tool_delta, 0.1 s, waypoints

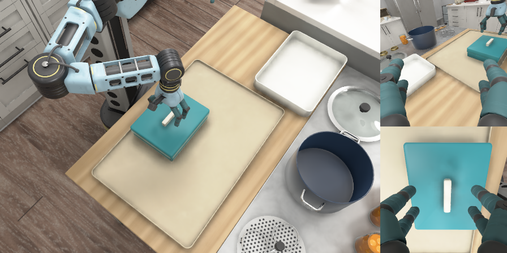R -56 919 531, -6 99 -8, -81 0 58, 80, tips 19 -48 131, 19 48 131, -19 48 131, -19 -48 131. L 157 815 969, 17 27 -95, -98 15 -13, 112, tips 19 66 131, 19 -66 131, -19 -66 131, -19 66 131. Base. Camera 1065, 1 89 46, 100 -2 0

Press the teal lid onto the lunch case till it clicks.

R561473450500544501501t500500500i500500500m500500500r500500500 L500500500500500500500 B500500500
